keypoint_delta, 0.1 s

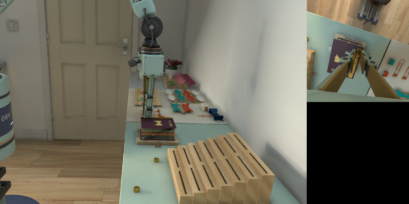R -4 365 1034, 0 100 0, -23 0 97, 16. Base. Camera 466, 2 30 95, 100 -6 0

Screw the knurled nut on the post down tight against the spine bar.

R500500500495500515505500485 B500500500
